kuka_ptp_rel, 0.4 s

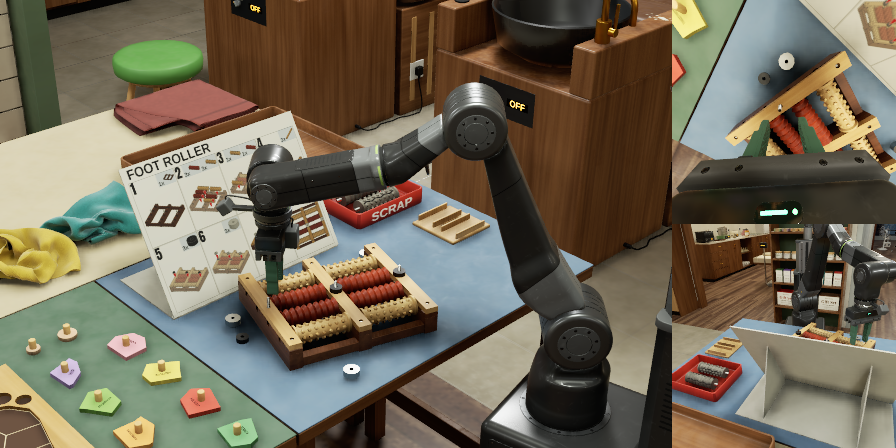R joints -32 34 69 0 77 3, 551 228 113, 0 0 -100, 48 -88 0, 40. Torso joints 299. Base. Camera -529 1541 1168, 51 -71 -48, -81 -58 -1

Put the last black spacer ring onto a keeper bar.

PTP_REL {A1 -2.91, A2 9.34, A3 -4.70, A4 -0.20, A5 -4.71, A6 -41.99}
